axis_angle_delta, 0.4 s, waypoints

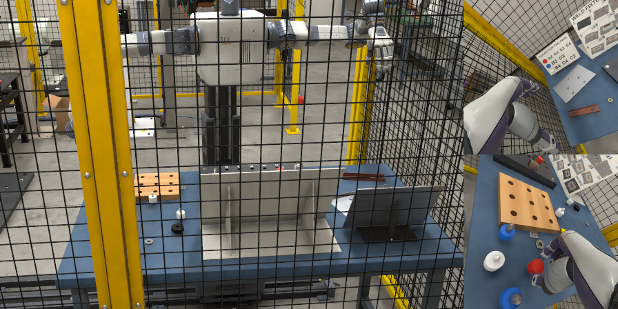R 289 -553 35, 0 0 -100, 73 69 0, 11, tips 15 27 124, 15 64 125, 6 44 70, -10 40 63, -21 39 56. L 424 446 427, 0 0 -100, -99 13 0, 96, tips 15 12 123, 21 -106 124, 4 -106 125, -13 -107 122, -28 -104 102. Base. Camera 2035 -586 910, -87 26 -42, 29 96 0

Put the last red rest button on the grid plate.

right position: 0.2 0.9 5.0; gripper: 0.0; thumb: 0.2 2.3 -0.8; index: 0.3 -2.1 -0.7; middle: 0.0 0.0 -0.4; ring: 0.0 0.0 -0.4; little: 0.0 0.1 -0.3
left position: 0.0 0.0 0.0
base: 0.0 0.0 0.0
